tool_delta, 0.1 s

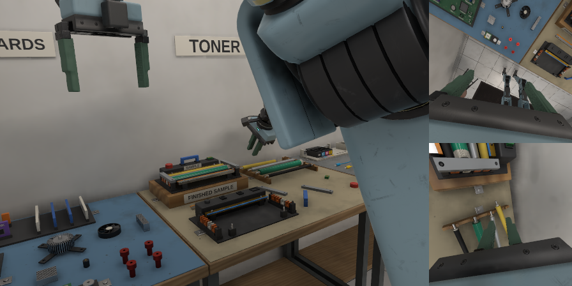R 134 275 1140, -31 84 44, -46 -54 70, 24. L -166 -3 500, 0 100 0, 69 0 73, 110. Base. Camera 384, -1 21 98, 100 5 0

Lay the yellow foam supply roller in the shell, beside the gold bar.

R471509525509510492500 L500500500 B500500500
